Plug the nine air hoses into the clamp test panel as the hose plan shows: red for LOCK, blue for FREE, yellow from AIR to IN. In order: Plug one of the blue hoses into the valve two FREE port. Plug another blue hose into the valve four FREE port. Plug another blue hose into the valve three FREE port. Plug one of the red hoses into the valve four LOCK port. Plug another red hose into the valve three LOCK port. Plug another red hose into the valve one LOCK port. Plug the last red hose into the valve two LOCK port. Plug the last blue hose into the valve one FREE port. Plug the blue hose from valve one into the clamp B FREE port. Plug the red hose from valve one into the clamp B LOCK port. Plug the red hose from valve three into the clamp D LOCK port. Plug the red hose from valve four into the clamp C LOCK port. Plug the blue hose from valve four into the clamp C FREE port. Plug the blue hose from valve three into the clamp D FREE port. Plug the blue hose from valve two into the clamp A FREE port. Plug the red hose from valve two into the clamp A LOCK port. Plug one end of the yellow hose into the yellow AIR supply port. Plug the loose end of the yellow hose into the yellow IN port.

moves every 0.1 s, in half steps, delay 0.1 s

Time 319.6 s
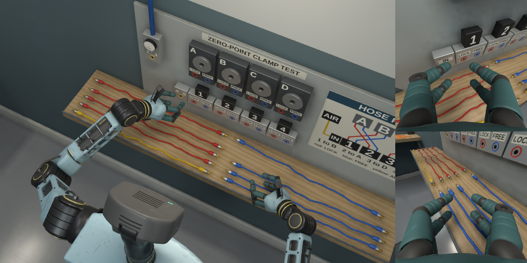C556 R561870445454541579586500551028t519480631i519524631m481524631r481476631e568859328 L491845506566554552562500422028t519520632i519476632m481476632r481524632e399844433

Ri500495500m500495500r500505500 Li500506500m500506500r500495500
Rt500503499i500495498m500495498r500505498 Lt500492497i500510496m500510496r500489496
Rt500513495i500480492m500480492r500520492 L497500499t500499500i500503500m500503500r500498500
Rt500499500i500499500m500499500r500502500 Lt500491497i500514494m500514494r500485494
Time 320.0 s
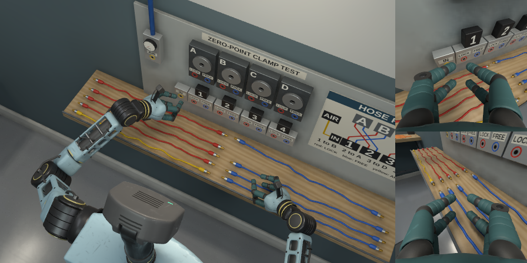C556 R561870445454541579586500551017t519484631i519517630m481517630r481483630e568858328 L491845506566554552562500422013t519514629i519485630m481485630r481514630e399844433

Rt500497502 Lt500503501i500498501m500498501r500502501
Rt500494503 Lt500503502i500496502m500496502r500504502
Rt500498501 Li500493503m500493503
Lt500502501
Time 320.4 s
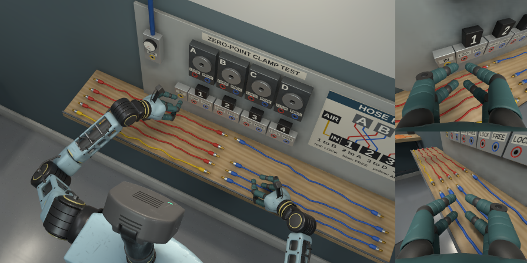C556 R561870445454541579586500551016t519484631i519516631m481516631r481485631e568858328 L491845506566554552562500422014t519516631i519486630m481486630r481513630e398844433

Rt500498499i500502500m500502500r500497500
Lr500501500
Rt500499500i500501500m500501500r500498500
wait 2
R497504508501492502500t500502499i500496499m500496499r500504499
